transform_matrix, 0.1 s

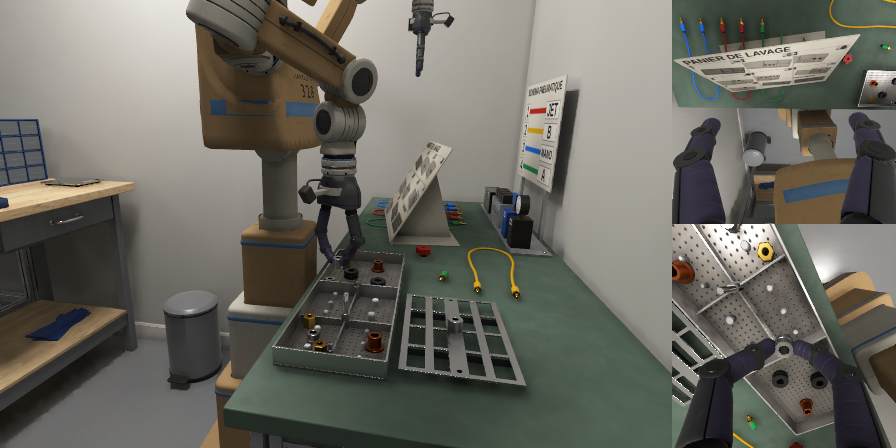R 234 -417 977, 0 0 -100, -81 58 0, 14, tips 0 -16 146, 0 15 146. L 374 166 1357, 0 0 -100, 0 -100 0, 126, tips 0 75 146, 0 -74 147. Base. Camera 340 -1101 1218, -15 96 -25, 99 16 1
right matrix: -0.580 -0.815 -0.001 0.234 -0.815 0.580 0.004 -0.417 -0.003 0.003 -1.000 0.977; gripper: 0.014; thumb: 0.000 -0.016 0.146; index: 0.000 0.015 0.146
left matrix: 1.000 0.000 -0.002 0.374 0.000 -1.000 0.001 0.166 -0.002 -0.001 -1.000 1.357; gripper: 0.126; thumb: 0.000 0.075 0.146; index: 0.000 -0.074 0.147
base: 0.000 0.000 0.000

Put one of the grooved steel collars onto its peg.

right matrix: -0.453 -0.891 -0.002 0.230 -0.891 0.453 0.005 -0.405 -0.003 0.004 -1.000 0.973; gripper: 0.000; thumb: 0.000 -0.007 0.142; index: 0.000 0.002 0.141
left matrix: 1.000 0.000 -0.001 0.374 0.000 -1.000 0.000 0.166 -0.001 0.000 -1.000 1.357
